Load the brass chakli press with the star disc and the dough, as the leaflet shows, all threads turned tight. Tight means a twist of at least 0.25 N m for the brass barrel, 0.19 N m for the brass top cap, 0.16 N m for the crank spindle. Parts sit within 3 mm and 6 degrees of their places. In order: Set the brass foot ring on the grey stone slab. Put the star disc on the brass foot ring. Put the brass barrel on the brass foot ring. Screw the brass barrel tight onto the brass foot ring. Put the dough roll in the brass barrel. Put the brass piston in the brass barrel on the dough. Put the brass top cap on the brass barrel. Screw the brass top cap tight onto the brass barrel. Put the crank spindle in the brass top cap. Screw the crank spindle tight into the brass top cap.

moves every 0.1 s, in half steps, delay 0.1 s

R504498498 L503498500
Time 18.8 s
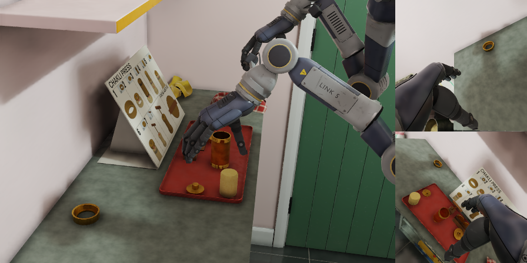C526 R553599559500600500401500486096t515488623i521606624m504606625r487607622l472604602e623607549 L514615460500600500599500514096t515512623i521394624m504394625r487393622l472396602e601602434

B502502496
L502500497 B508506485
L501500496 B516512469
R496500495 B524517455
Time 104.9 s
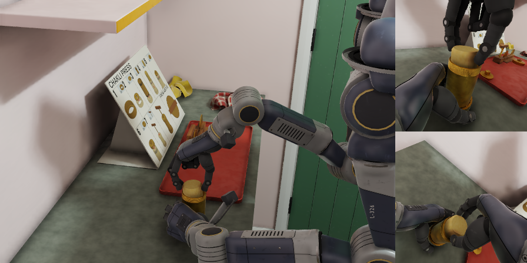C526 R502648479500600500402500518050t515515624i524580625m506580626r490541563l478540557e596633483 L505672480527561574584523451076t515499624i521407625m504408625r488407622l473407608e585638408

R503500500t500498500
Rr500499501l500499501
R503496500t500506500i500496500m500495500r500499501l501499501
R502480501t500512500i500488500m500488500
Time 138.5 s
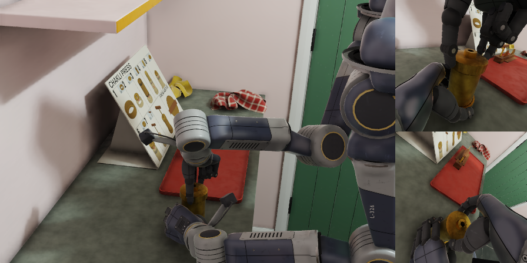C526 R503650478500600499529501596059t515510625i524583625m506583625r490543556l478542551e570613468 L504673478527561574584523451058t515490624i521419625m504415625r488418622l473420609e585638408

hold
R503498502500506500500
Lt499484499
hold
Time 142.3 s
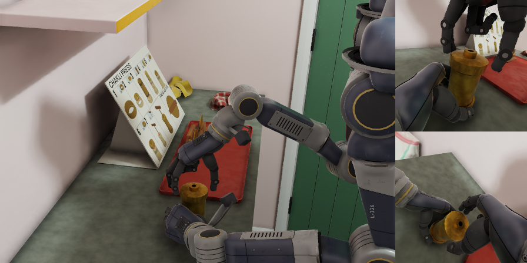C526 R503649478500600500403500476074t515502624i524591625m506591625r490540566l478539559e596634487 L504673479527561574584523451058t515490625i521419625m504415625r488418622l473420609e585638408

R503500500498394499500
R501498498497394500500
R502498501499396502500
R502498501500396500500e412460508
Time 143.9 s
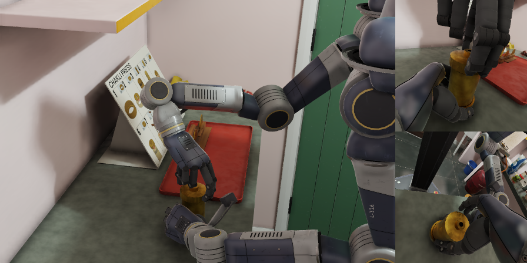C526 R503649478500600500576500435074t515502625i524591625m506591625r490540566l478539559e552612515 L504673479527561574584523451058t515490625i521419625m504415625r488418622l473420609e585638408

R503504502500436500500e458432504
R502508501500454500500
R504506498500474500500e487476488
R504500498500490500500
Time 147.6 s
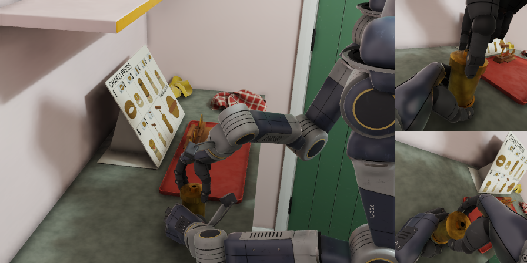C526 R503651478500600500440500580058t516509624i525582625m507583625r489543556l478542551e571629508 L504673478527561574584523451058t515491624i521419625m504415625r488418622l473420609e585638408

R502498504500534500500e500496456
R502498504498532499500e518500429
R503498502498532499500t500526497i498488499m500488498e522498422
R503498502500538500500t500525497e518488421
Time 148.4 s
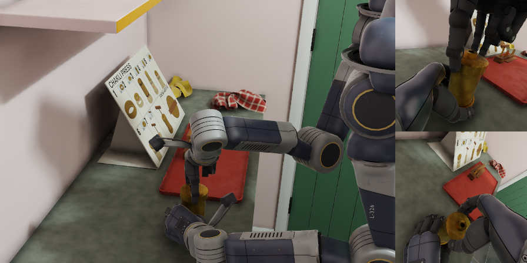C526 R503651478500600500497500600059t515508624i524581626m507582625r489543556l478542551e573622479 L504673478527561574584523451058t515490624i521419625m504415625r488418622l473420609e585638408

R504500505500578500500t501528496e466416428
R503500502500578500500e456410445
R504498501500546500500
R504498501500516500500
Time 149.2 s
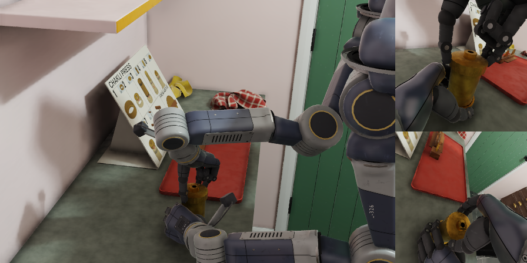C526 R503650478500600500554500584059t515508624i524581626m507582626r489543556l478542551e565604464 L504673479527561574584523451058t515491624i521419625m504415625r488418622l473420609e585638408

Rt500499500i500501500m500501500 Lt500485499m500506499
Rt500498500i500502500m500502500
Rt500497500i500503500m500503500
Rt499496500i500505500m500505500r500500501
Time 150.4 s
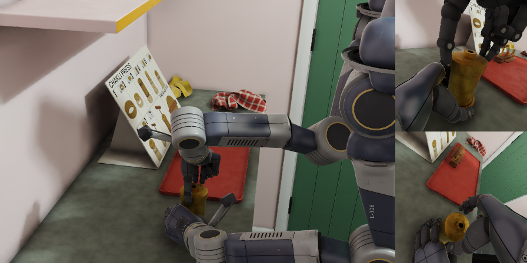C526 R503649478500600499509501600074t515502624i523591626m506591626r490541563l478539559e577613463 L504673478527561574584523451058t516491624i521419625m504415625r488418622l473420609e585638408

R502498501500394500500r500500502e578570535
R502498501502396501500r500500502
R502498501500396500500
R503500502500396500500
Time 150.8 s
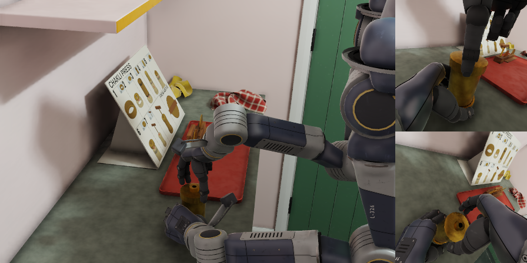C526 R503649478501600499435501576074t515502624i523591626m506591626r490540565l478539559e592627473 L504673478527561574584523451058t516491624i521419625m504415625r488418622l473420609e585638408

R504500501499396502500
R503498500499396502500
R502498501500396500500e507518545
R503500502500394500500
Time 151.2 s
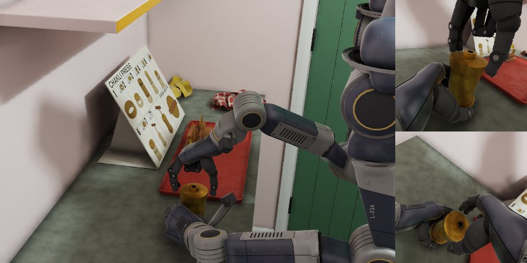C526 R503649478500600500402500517074t515502624i523591626m506591626r490541566l478539559e597633484 L504673478527561574584523451058t516491624i521419625m504415625r488418622l473420609e585638408

R502500501500394500500
R502500501498396499500
R502500501498396499500e434482496
R502500501497396500500
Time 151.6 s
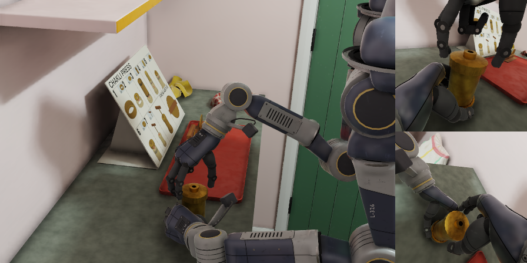C526 R503649478501600500418501442074t515502624i523591626m506591626r490541566l478539559e592634488 L504673478527561574584523451058t516491624i521419625m504415625r488418622l473420609e585638408

R502500501497394500500
R502498501499394502500
R502498501500402500500e420458511
R502498501500426500500
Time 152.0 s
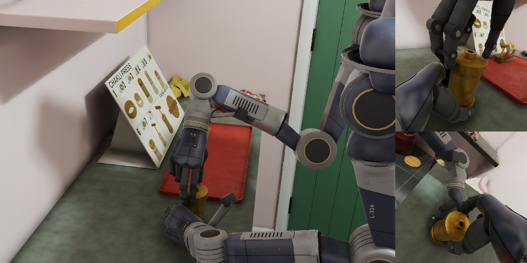C526 R503649478500600500483500401074t515502624i523591626m506591626r490541566l478539559e574627490 L504673478527561574584523451058t516491624i521419625m504415625r488418622l473420609e585638408

R502498501500448500500
R503498502500460500500
R502496501499462502500e473492540
R501498498499462502500e473498567
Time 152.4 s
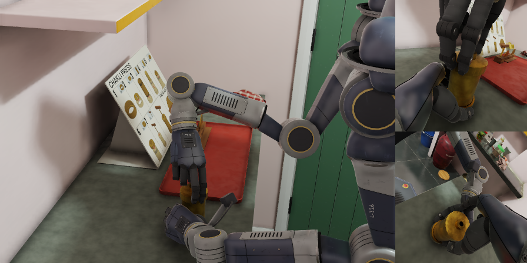C526 R503649478500600500523500403074t515502624i523591626m506591626r490541566l478539559e564621492 L504673479527561574584523451058t516491624i521419625m504415625r488418622l473420609e585638408

R503500500500458500500e469490576
R503500500500450500500e463476574
R504500501500446500500e459464566 Lt498485499
R503500500500444500500e456454552
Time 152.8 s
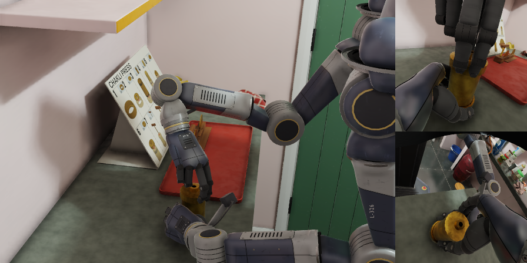C526 R503649478500600500555500417074t515502624i523591626m506591626r490541566l478539559e558619507 L504673479527561574584523451058t516491624i521419625m504415625r488418622l473420609e585638408

R503500500500436500500e450440540
R503500500500426500500e444424529
R503502502498428499500e451424513
R503508502498444499500e466444495
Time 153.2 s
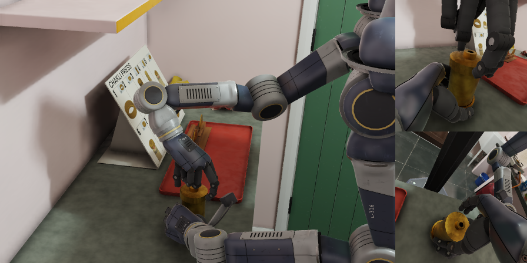C526 R503649478500600500591500460074t515502624i523591626m506591626r490541566l478539559e545602517 L504673479527561574584523451058t515491624i521419625m504415625r488418622l473420609e585638408

R503510500500464500500e482468487
R503510500e492484491
R503508500500496500500e497492498
hold
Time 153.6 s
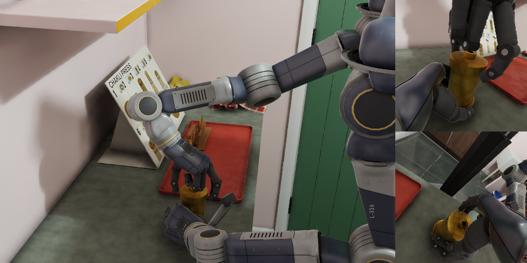C526 R503652478500600500597500475074t515502624i523591626m506591626r490541566l478539559e542598516 L504673478527561574584523451058t515491624i521419625m504415625r488418622l473420609e585638408

hold
hold
Rt500506500i500495500m500494500
Rt500511500i500489500m500489500
Rt500501500i500501500m500499500
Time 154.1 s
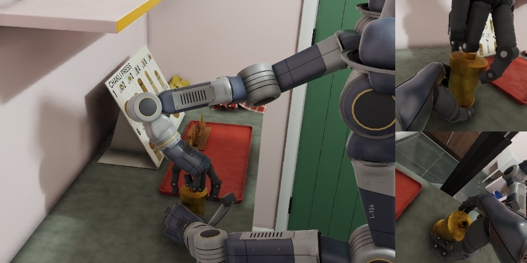C526 R503652478500600500597499475072t515503625i523590626m506590626r490541566l478539559e542598516 L504673479527561574584523451058t515491624i521419625m504415625r488418622l473420609e585638408

Rt500511500i500497500m500496499r500500499l501500499
Rt501523497i499491499m500490497r500500497l501500497
Rt502536493i499482498m500483496
R504500501500506500500t502533493r500500497
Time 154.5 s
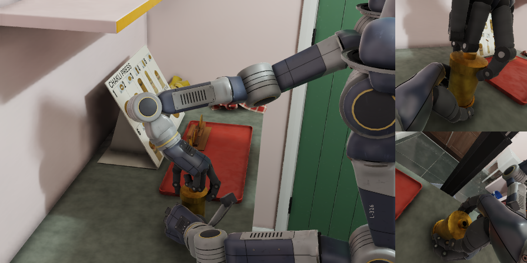C526 R503652478500600500597500475059t515510625i523584626m506585625r490540564l479539558e542598516 L504673479527561574584523451058t515491624i521419625m504415625r488418622l473420609e585638408

R506500499500520500500t502535492i499482498m500480496r500500497l501501498
R504502501500542500500m500481496l501501498
R504502501500572500500t503533493i498484498m500482497r500500497l500500498
R503502500500592500500t503530494i498486498m499484497l500500498
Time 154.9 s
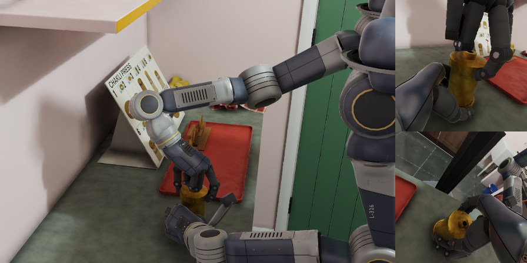C526 R503652478500600500589500454058t515511625i524583625m507584625r490540561l479540555e546603522 L504673479527561574584523451058t515491624i521419625m504415625r488418622l473420609e585638408

R503502500500602500500t503527495i498488499m499486498r500501497l500500498
R502502501500604500500t502524496i499489499m499487498l500501498e573570549
R502502501500604500500t501522497i499490500m500488499r500501498l500501498
R500502500500604500500t501520497r500501498
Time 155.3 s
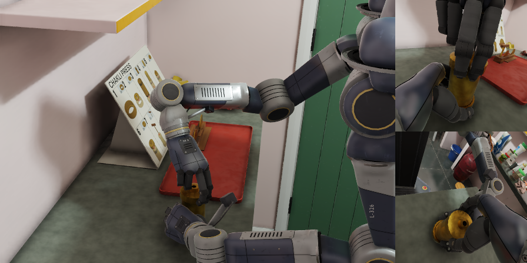C526 R503652478501600500542500409058t516511625i524584625m506585625r490541558l479540553e557615530 L504673479527561574584523451058t515491624i521419625m504415625r488418622l473420609e585638408

R500502500500604500500m500488498l500501499
R500502500502602501500t500522497i499489499m500487498r500501499
R500502500502602501500t500526496i499487499m500485498r500501499
R499502502502604501500t501529495i499486498m500484497
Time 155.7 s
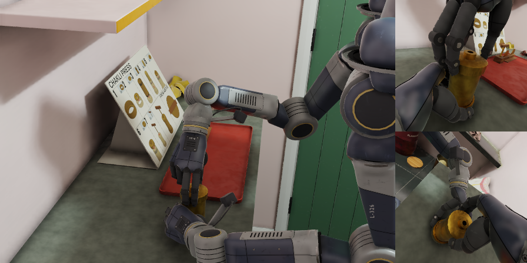C526 R504652478501600500468500405058t516511624i524584626m506585625r490542556l478542551e575628531 L504673479527561574584523451058t515491624i521419625m504415625r488418622l473420609e585638408

R500500503502604501500
R500500503502604501500t501528495m499485497
R500500503500602500500
R500500503501602498500t500527495i498488499m499486497
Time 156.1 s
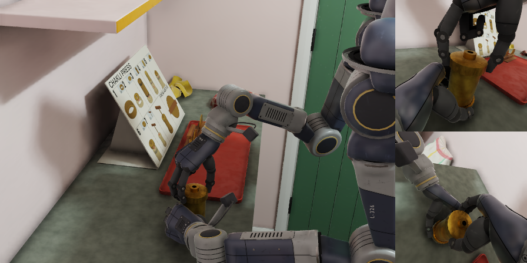C526 R504652478500600499407500464058t516511624i525583625m506584625r490543556l478542551e588636521 L504673479527561574584523450058t515491624i521419625m504415625r488418622l473420609e585638408

R499500504503602500500
R499500504503604500500t500525496m500486498
R501500506500604500500
R501500506500604500500e432470460 Lt499477497i499510499m500508498r501503500
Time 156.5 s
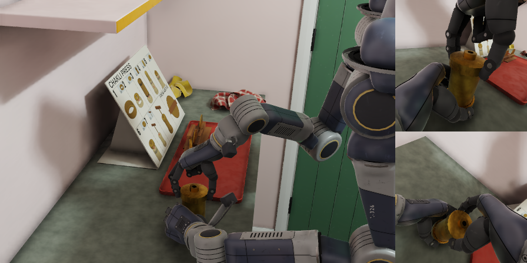C526 R503652478501600500404501529058t516511624i524583625m506584625r490543556l478542551e583634517 L504673479527561574584523450058t515491624i521419625m504415625r488418622l473420609e585638408

R502500504501602498500t499524496i499489499m500488498 Lt500466493i499516498m500511498r501505500
R502500504501592498500 Lt501464492i499517498m500512498
R500498503500566500500e475482442 Lt501463492i500518498m500513498l500501500
R502498504500542500500t499523497i498490500e508496432 Lr500506499
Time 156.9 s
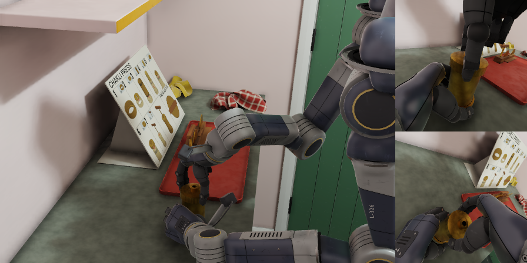C526 R503652478500600500449500586058t516510624i525583625m507584625r490543556l478542551e569628507 L504673479527561574584523451057t516489624i521420625m504416625r488418622l473420609e585638408

R504498505500532500500e522498427 Lt500464492
R505500504500532500500e519492430
R503500502500532500500t501525496m499488498e511486434
R502500504498534499500t501527496i499489499m499487498e507480436
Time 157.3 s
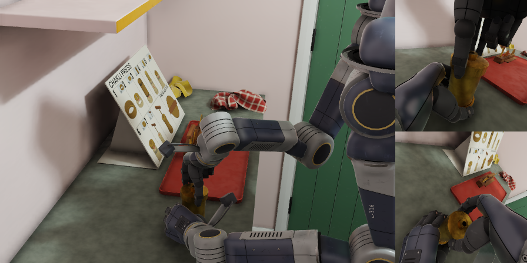C526 R503652478500600500479500598058t515510624i524583626m507584625r490543556l478542551e573626488 L504673479527561574584523451056t516490624i522420625m504416625r488419621l473421609e585638408

R502500504498544499500t501528496e501468428
R502500504500554500500t501528495e492454422 Lt500465492
R502500504501558498500t502527496i498489499e485442427
R505500504500560500500t504526496i498490499e475436437
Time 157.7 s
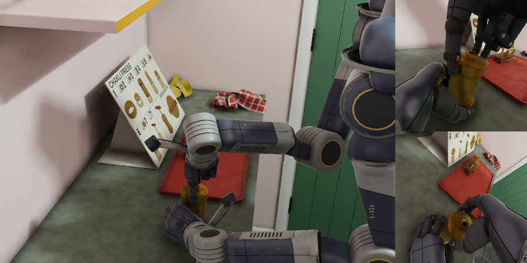C526 R503652478500600500508500600058t513510624i525582626m507584625r490543556l478542551e573620476 L504673479527561574584523450056t515490624i522420625m504416625r488419621l473421609e585638408

R505500504500562500500e467432451
R504500505500562500500t507525497i498492499m499488498e459430465 Lt501466493i499516498m499512498r501505500
R502500504498562499500t508524497e454428478
R503500502498558499500t510523497e454434491 Lt502468494i498514498
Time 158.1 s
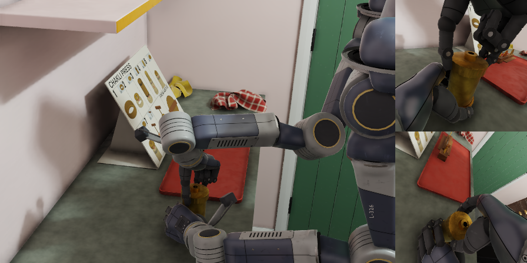C526 R503652478500600500550500586058t510510624i525581626m507584626r490543556l478542551e566606465 L504672479528561574583523450056t515489624i522421625m504416625r488418622l473421609e585638408

R503500502500538500500t512523498m499489498 Lm499511498
Rt513523497m499491498 Lt501469494
R500498507499506502500i497492499m499492498
Rt515522497
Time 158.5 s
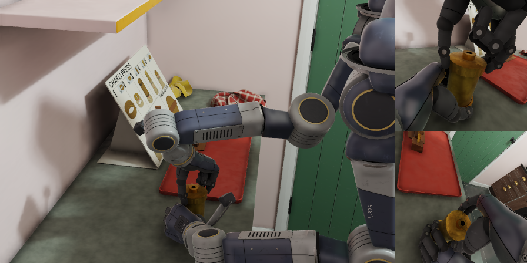C526 R504652477501600500571499571058t509509624i525582625m507582625r490543556l478542551e561598464 L504673479528561574583523449056t515489624i521420625m504416625r488418622l473421609e584638408

Rt512517499i498494500m499494499
Rt504506500i500498500m500498500
Rt499499500i501500500m500501500
R498500509t499498500i501502500m501503500
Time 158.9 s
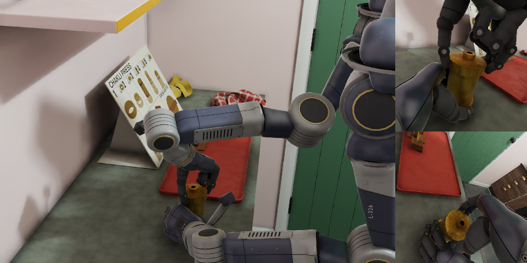C526 R504652477501600500571499570058t510509624i524583625m506582625r490543556l478542551e561597464 L504672479528561574583523449056t515489624i521420625m504416625r488418622l473421609e584638408

Rt501498500i500504500m501504500
Rt502497500i500505500m500505500
Rt507497501i500505500m500505500r500500503l500498504
Rt510498501i499503500r500499503l500499503
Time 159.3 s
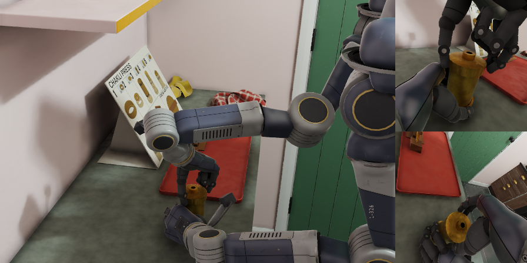C526 R504652478501600501572499570067t506505623i525587625m507587625r490543556l478542551e561597464 L504673478527561574584523451056t516489624i521421625m503416624r488418622l473421609e585638408

Rt512498501r500498507l501498506
Rt512499501r500499504l501500503
R498498506t512500501l500500503
R498484506t510501501r500500502l500500502e496482492
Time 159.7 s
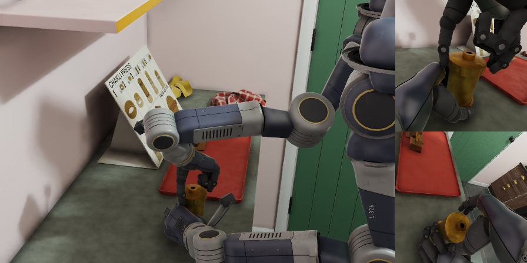C526 R504652478501600500572499570072t514502624i524589625m507589625r490541562l479540557e561597464 L504673478527561575584523451055t516489624i521421625m503416624r488418622l473421609e585638408

R499468504t503501500i500496500m500496500r500499504l500499503e499468482 Lt499476497i500510499m500508500r500504500
R500458503499494502500t496500500i500488500m500488500l501499502e502468477 Lt499492500i500503500m500503500r500501500
R503456510500486500500m500488500e511474476 Lt500501500i500499500m500499500r500499500l500499500
R501454533500464500500t496499500i500488500m500488500e528486469 Lt500502500i500498500m500498500r500498500l500497500
